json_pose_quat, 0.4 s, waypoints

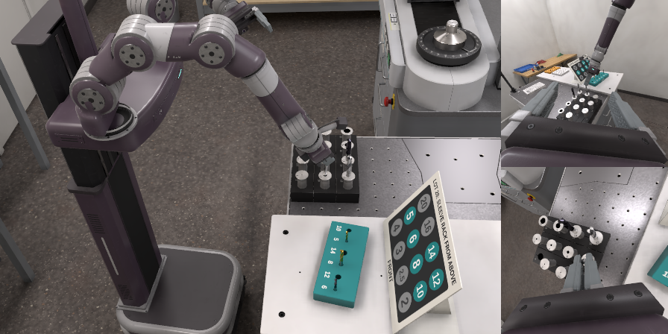R 566 -50 122, 30 43 -85, 57 -79 -21, 9. L 330 223 311, 63 -77 -14, -76 -56 -33, 94. Camera 646 -1105 1124, -19 69 -70, 98 19 -8
{"right": {"position": [0.566, -0.050, 0.122], "rotation": [0.173, -0.923, -0.271, -0.211], "gripper": 0.009}, "left": {"position": [0.330, 0.223, 0.311], "rotation": [0.177, 0.617, -0.432, 0.633], "gripper": 0.094}}

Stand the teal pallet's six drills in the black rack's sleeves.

{"right": {"position": [0.567, -0.050, 0.117], "gripper": 0.000}}
